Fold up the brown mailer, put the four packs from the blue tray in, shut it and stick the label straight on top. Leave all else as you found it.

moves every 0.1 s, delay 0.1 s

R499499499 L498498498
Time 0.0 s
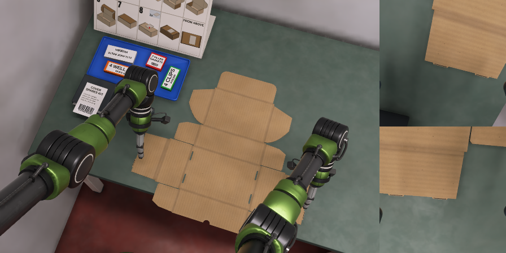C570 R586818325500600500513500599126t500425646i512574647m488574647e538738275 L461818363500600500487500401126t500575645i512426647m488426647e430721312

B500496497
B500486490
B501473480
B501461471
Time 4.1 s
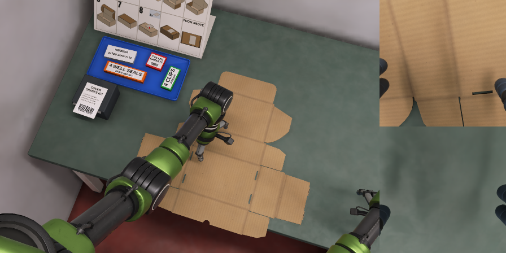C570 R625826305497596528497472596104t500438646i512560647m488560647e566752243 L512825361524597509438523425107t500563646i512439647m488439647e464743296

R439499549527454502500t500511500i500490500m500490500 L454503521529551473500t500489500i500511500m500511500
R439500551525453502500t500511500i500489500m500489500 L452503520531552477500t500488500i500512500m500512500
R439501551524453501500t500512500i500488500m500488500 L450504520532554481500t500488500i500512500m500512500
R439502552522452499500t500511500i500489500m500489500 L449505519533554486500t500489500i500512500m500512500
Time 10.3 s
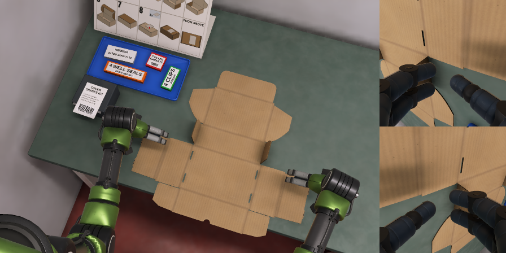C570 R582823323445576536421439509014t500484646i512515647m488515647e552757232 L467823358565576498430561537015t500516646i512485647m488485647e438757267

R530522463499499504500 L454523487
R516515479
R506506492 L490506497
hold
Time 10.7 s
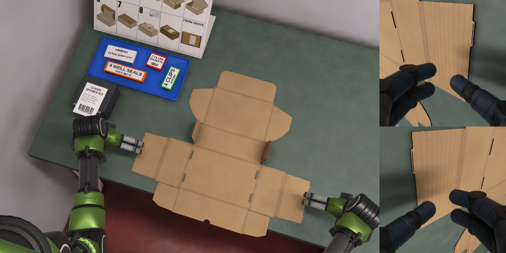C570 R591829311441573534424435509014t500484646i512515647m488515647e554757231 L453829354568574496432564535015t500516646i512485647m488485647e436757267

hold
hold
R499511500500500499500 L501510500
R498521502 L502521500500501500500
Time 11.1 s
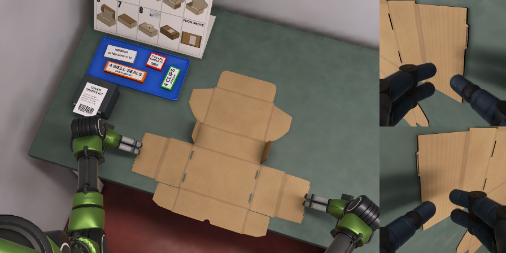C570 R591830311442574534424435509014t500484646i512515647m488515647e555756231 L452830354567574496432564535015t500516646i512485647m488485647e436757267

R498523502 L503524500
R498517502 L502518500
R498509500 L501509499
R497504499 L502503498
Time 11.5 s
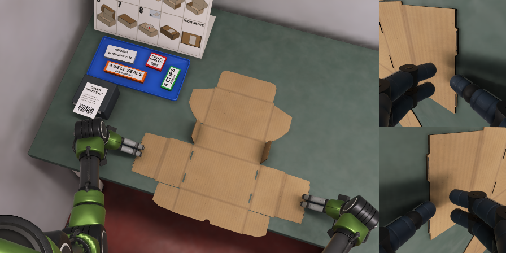C570 R591837312442574534424436509014t500484646i512515647m488515647e556756233 L453837355567574495432564536014t500516646i512485647m488485647e436756270

R493502500 L506501496t500501500
R488501502 L511501494
R489501503t500498501 L510501495t500502500
R491500502t500498501 L508500497
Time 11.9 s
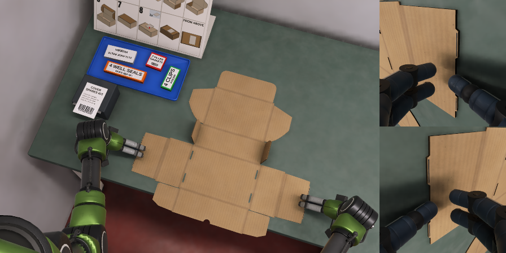C570 R590837312443574534423437509014t500484645i512515647m488515647e555756232 L454837354567574495432564536014t500516645i512485647m488485647e437756268

R492495502t500499500 L507495497
R492488502 L507488498
R491480503t500502500 L508479497t500497500
R490473502t500506499 L509472496t500493499
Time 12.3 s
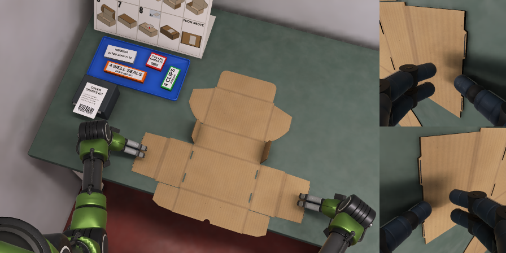C570 R588834313443575534423437510021t500477647i512515647m488515647e554757231 L456834354566575496431563536021t500523647i512485647m488485647e437757267

R483467503t500510498 L515467492t500491499
R475465505t500512497 L522465490t500489498
R467468508t500514497 L531468487499500498500t500487497
R462476509t500515497 L535476486t500486497
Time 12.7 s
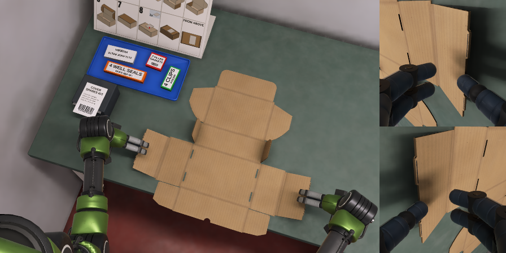C570 R585823314444575535422438510021t500477647i512515647m488515647e550757228 L459823353566575496431562536021t500523647i512485647m488485647e438757262

R470485508t500511497 L529485489t500489497
R482492504t500505499 L516492493
R502491498500500499500t500501500 L497491500500500501500
R517488492499501496500t500499501 L482487505501499504500t500501500
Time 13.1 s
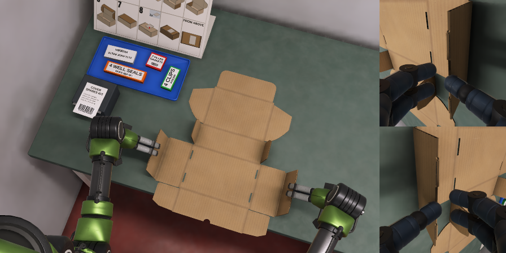C570 R576818317443575534423437510007t500491643i512515647m488515647e548758226 L468818350567574495431564536008t500509644i512485647m488485647e438758260

R528484489t500497501 L471483508502499504500t500502501
R531482488499501497500t500497501 L468482509t500504501
R525481492t500497501 L474482507t500504501
R516482495t500496501 L483483505t500504501
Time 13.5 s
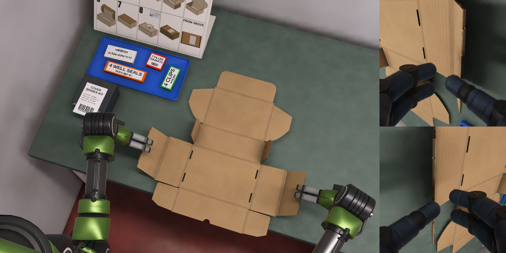C570 R585813313446577534421440511010t500488645i512515647m488515647e550757227 L459813352564577497429560536010t500512645i512485647m488485647e438757261

R508487497 L492487502t500503501
hold
hold
hold
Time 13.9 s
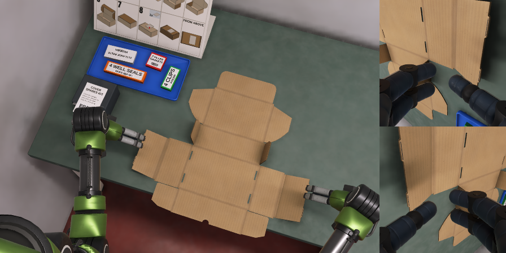C570 R588810313447577534421440511013t500485646i512515647m488515647e550757227 L456809353564577497429560536014t500515646i512485647m488485647e437757262

hold
R477507511498500500500t500501500 L515508481498487500500t500502500i500499500m500498500
R455514523496501499500 L530515462496474499500t500504500i500497500m500497500
R436520532494501498500t500504499i500497499m500497499 L541522446495465498500
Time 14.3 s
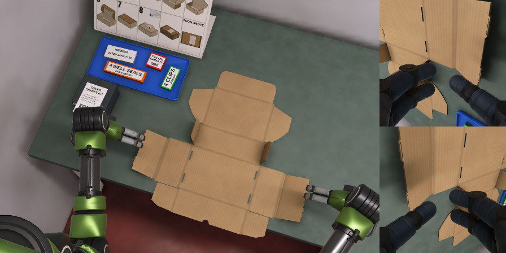C570 R585811314447578533421440512013t500485646i512515647m488515647e550757228 L458811351564577501427561531015t500517646i512484647m488484647e438758256

R431521533494501497500t500501500i500497500m500498500 L543522441496462498500t500503500i500497500m500497500
R430522533494501496500t500504499i500497499m500497499 L543522439496461497500t500503500i500497500m500497500
R429522534495501496500t500500501i500498500m500498500 L543522439496461496500t500503500i500497500m500497500
R429522534495501495500t500503499i500498499 L542522439495462495500t500503500i500497500m500497500
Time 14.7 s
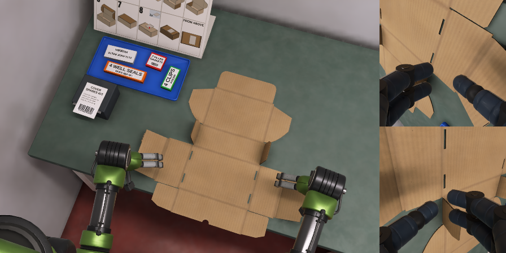C570 R562818325450582528419444517008t500488645i512513646m488513646e547757232 L473818333560576524422563494023t500521646i512481647m488480647e433756234

R429522535495501494500t500500501i500498501 L541522439495463495500t500503500i500497500m500497500
R429522534495501493500t500503499i500498500m500499500 L540522439495463494500t500503500i500497500m500497500
R432523531496501493500t500499501i500499501 L540521438495464493500t500503500i500497500m500497500
R451526521498501495500t500499500 L540521437495464493500t500503500i500496500m500496500
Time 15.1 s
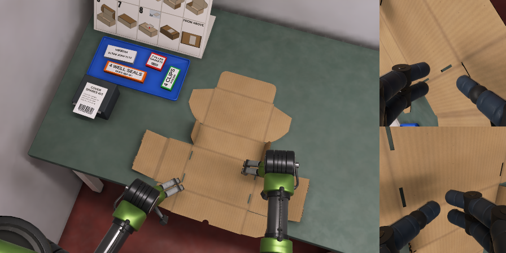C570 R539826337456587523415451521004t500489645i512511646m488511646e544755244 L487825314549575544436565460030t500524646i512477647m488477647e419753229

R473530510 L537520439495466493500
R491528503 L527514455496476495500
R499523499 L515508474
R501516499
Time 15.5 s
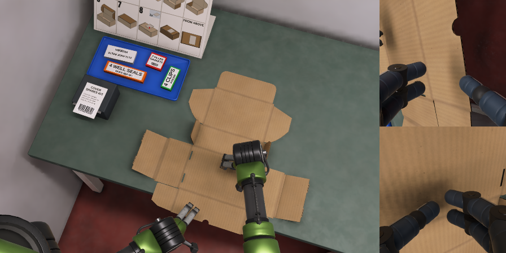C570 R529835341460589522414455522006t500488645i512511647m488511646e541753250 L497831297536574557458567439036t500527646i512474647m488474647e412753238

R501511499 L503501496499499499500
hold
Rt500495503
R498505499t500493504
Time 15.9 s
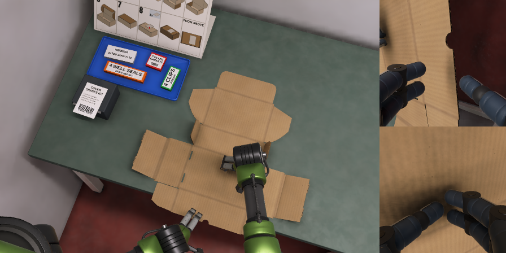C570 R530838341459588523414455522001t500493643i512511647m488511646e542752251 L499831295535574557460567437036t500527646i512474647m488474647e412753239

Rt500492504
Rt500490505
Rt500489505
Rt500488505
Rt500487505
Rt500486505 L499500501
Rt500485506
Rt500485506
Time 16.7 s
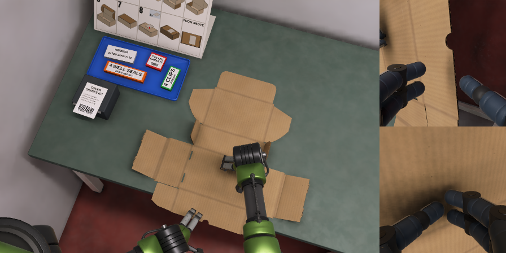C570 R530838341459588523414455522001t500492644i512511647m488511646e542752251 L499832295536574556460567437036t500527646i512474647m488474647e412753239

Rt500484506 L500500501
Rt500483506
hold
Rt500482506
Rt500481506 L501508501
L502523503
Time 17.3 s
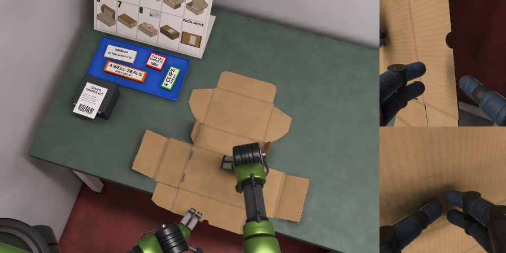C570 R530837341459588523414455522002t500491645i512511647m488511646e542752251 L498832296536574556460567437036t500527646i512474647m488474647e412753239

Rt500480506 L504530510t500499500i500501500m500501500
L506526519
Rt500479506 L509512527500500499500t500497499i500503499m500503499
Rt500479505 L509499529t500490497i500508498m500508498
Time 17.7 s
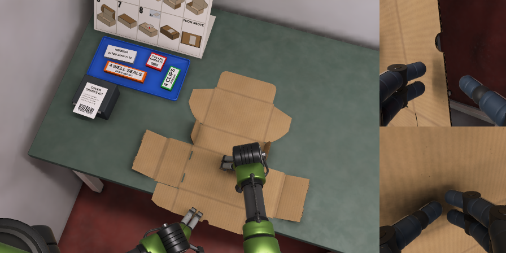C570 R529837341459588523414455522003t500491645i512511647m488511646e542752251 L500840299536574557460567438035t500526646i512474647m488474647e418755240

Rt500478505 L507486525503500498500t500497499i500503499m500503499
L505473517506500496500t500491497i500507498m500507498
Rt500477506 L504463515510500494500t500487495i500510497m500510497
L506458519511500492500t500487496i500508498m500508498
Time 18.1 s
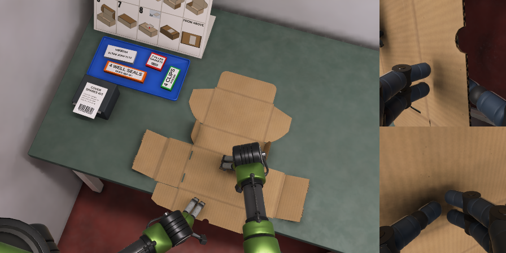C570 R529837341459588523414454522004t500489645i512511647m488511646e541752251 L502834307539570560462571441020t500520644i512483644m488483644e419755239

Rt500477506 L510461529509500494500t500503502i500495502m500495502
L515468541t500507503
L519481551499500501500t500507503
L521498558493500505500
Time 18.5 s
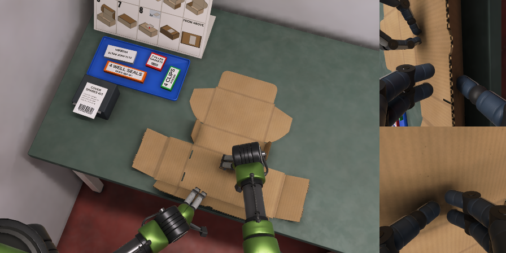C570 R529837342459588524414455522005t500488645i512511647m488511646e541752251 L504823316542564565466577446029t500526646i512480646m488480646e422756239

L520514556488499508500t500499500
Rt500477505 L517526548487500509500t500498500
L512525534489500508500t500496499
L508517521t500497500
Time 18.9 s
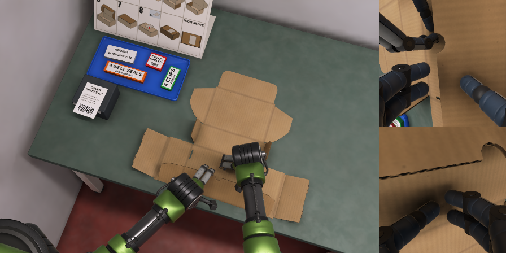C570 R529836342460588524414454522007t500486646i512511647m488511646e541752251 L510827331536575556460566437029t500524645i512478646m488478646e439758252

Rt500480505 L503503505502500499500
Rt500481505 L497483486511500492500t500503503
Rt500482505 L489473464516500489500t500504503
Rt500482505 L481475441515500490500t500503502
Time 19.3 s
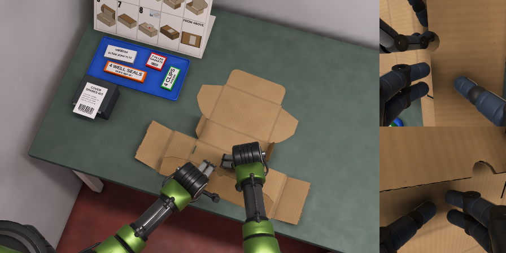C570 R530836342460588524413455522007t500486646i512511647m488511646e542752251 L510826331537573557461568438027t500522645i512478646m488478646e434758248

Rt500481505 L470482435512510494500t500498500i500501500m500501500
L457489445510527499500t500491497i500506499m500506499
L450495464510542504500t500483494i500512497m500511497
Rt500481505 L448502481510549508500t500497500i500502500m500502500
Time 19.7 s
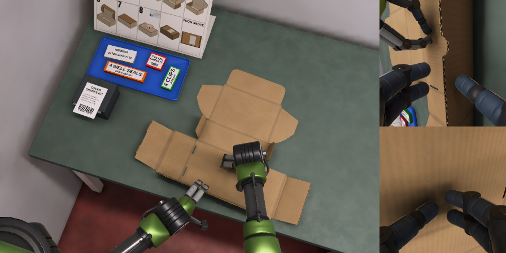C570 R530836342460588524414455522007t500487646i512511647m488511646e542752251 L500820312550563559456578455020t500518645i512481646m488481646e415753230

L451509492510550511500t500499502i500502501m500502501
Rt500482505 L454515501511550512500i500501502m500501502
Rt500483505 L457521508511549513500t500497501i500503501m500503501
L457524515512550514500i500505500m500504500
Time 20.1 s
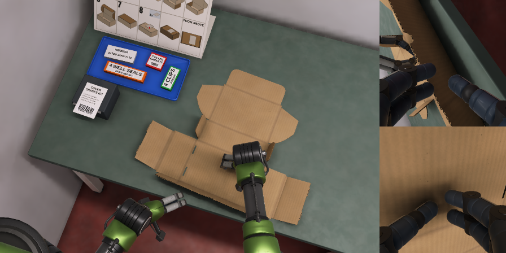C570 R530836342460588524413455522007t500487646i512511647m488511646e542752251 L484823309570564532433574496012t500514645i512485647m488485647e424750217

L457525518512549514500t500497499i500503499
Rt500483505 L467519514509537511500t500491496i500507497m500507497
Lt500499500i500502500m500502500
Lt500497499i500502499m500502499
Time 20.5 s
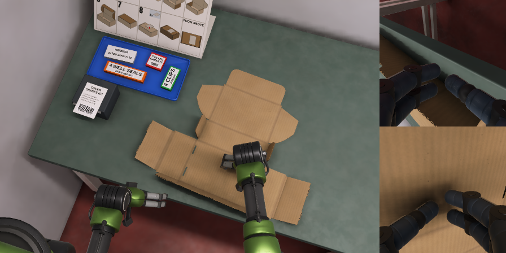C570 R530836342460588524413455522006t500487646i512511647m488511646e542752251 L472830313570571505433563539000t500508643i512491645m488490645e434753223

Rt500483505 L498501500t500494498i500505499m500505499
Lt500503501i500499501m500500501
hold
hold
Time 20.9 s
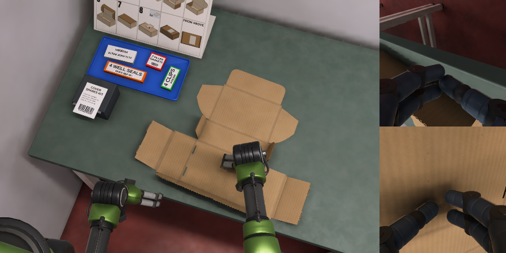C570 R530836342460588524413455522006t500487646i512511647m488511646e542752251 L471830314569573503433562542000t500507644i512493646m488492646e435754223

Rt500484505 L499503511501505500500
L498505523501509500500
L500504539500509499500
Rt500484504 L505501550499507497500
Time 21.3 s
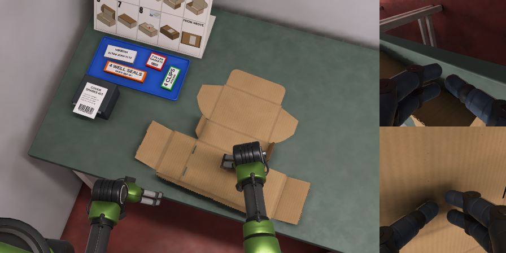C570 R530836342460588524413455522006t500487646i512511647m488511646e542752251 L471832319569572498436561547003t500511645i512491646m488491646e436756230

L514499556495505493500
Rt500484504 L525499557492504490500
L540500549488504492500
L553500536487502495500
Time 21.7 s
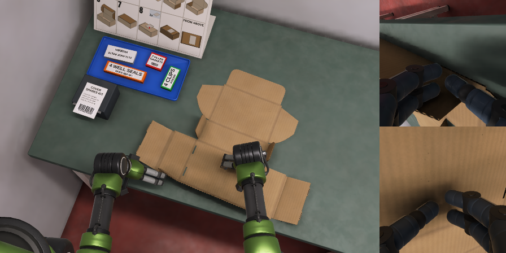C570 R530836342460588524413455522006t500487646i512511647m488511646e542752251 L476832335574566491444569546004t500511645i512491646m488490647e438758253

Rt500485504 L556500515488501501500
L552500496490499506500m500499500
L540500480492499511500
L529501472495499513500
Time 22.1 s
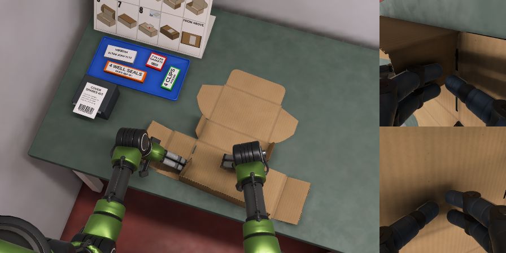C570 R530837342460589524413455522006t500488645i512511647m488511646e542752251 L493832340573565481444574537003t500511645i512492646m488491646e442757264

L518502469499499513500i500498501
R498507495 L510503470502499511500
R500497498499505501500 L505503479502499508500i500497501
R503484501499509501500 L500501491502499504500
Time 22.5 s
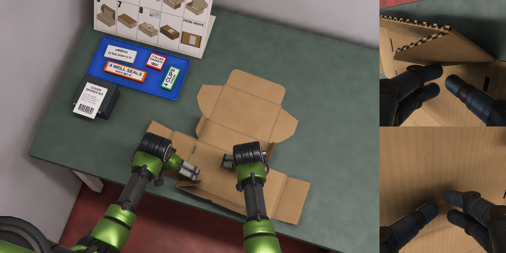C570 R530836342460588524414455522006t500487645i512511647m488511646e542752251 L499833331564575481433566535003t500511645i512491646m488490646e441758258

R504464501499509500500 L492494514502500498500
R505448497501505501500 L482486530505500495500
R508451473506500503500t500508498 L465473532510500496500
R513466445512497506500t500512496m500501500 L453462521516499500500
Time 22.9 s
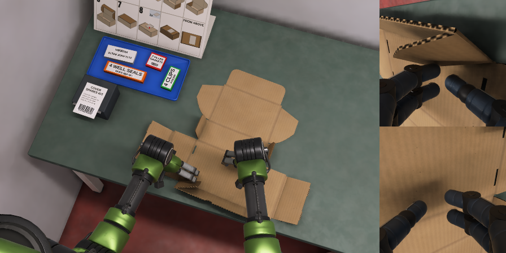C570 R531825342461588527416454529020t500473650i512511647m488511646e542754245 L496830335565575484434565537004t500511645i512489647m488490646e441758259

R516478423516497508500t500515495i500497499m500498500 L454451506519498505500i500501500
R517482414518497508500t500506498i500500499m500501501 L467446497517495508500
R516483412516498506500t500506498i500497499m500498500 L498456502505489507500
R516487414513499504500t500501500i500501500m500499500 L528474513493483504500m500499500
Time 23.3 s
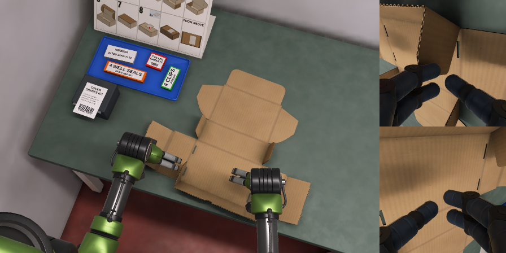C570 R536817320454579540419444518006t500487645i512509646m488511647e543758210 L482815339561579500429554546004t500511645i512489647m488490646e437758247

R515500419t500502499i500498500m500498499 L549501521491484502500
R515518427t500500501i500501501m500500501 L555522520494489502500
R519540444502499501500m500500501 L556535510498498503500
R522554462502499502500 L556537500499505506500t500501500i500499499
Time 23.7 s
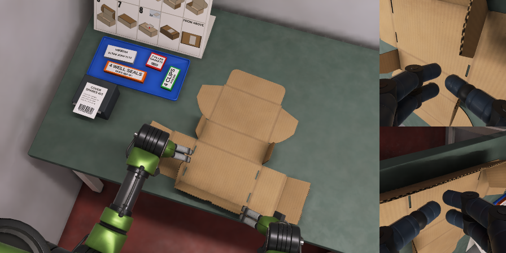C570 R542818294451574546421440513003t500489645i512509647m488510647e535752186 L497816345558581504422555529004t500511645i512490647m488489646e442757261

R518545479i500501500 L558534491497511510500
R510526489 L557532488495514513500i500499500
L542532490496511510500
L523533494497506506500
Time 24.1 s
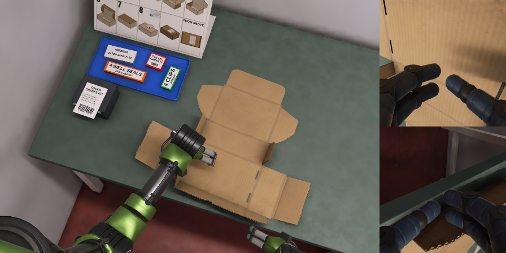C570 R547831287449572547422439511004t500489646i512510647m488510647e531752187 L515827343549587494420547537006t500512645i512489646m488489646e454754272

L507530497
L500524498
L498516498
R499500499 L498511499
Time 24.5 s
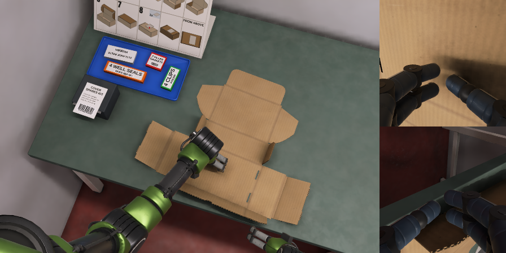C570 R547832287450573547422439511004t500489646i512510647m488510647e531752187 L519837342545589491420545539004t500510644i512489647m488489646e457753276

Lt500502502
L500506498t500504503
R501500500 Lt500507504
Lt500509504
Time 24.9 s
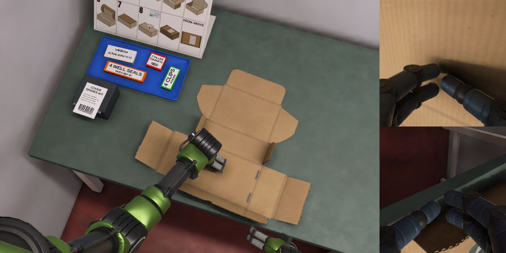C570 R547832287450573547422439511004t500489646i512510647m488510647e531752187 L518838342545589491419545539000t500506643i512489647m488489646e457753276

Lt500510505
Lt500512505
Lt500513505
Lt500514505
Lt500514505
R500500501 Lt500515506
Lt500516506
L500506498500500500500t500517506
Lt500517506
Lt500518506
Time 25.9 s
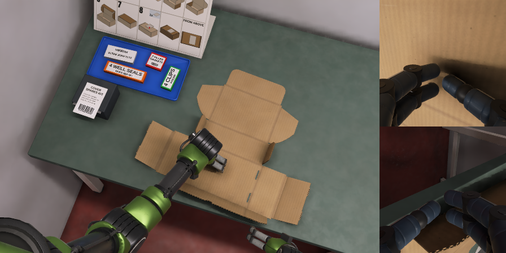C570 R547832287450573547422439511004t500489646i512510647m488510647e531752188 L519837342545589492420545539002t500508644i512489647m488489646e457753276

Lt500519506
R506501506500500501500
R516504517501499503500 Lt500520506
R524503533501498506500 Lt500521506
R526498549501496511500 Lt500521506
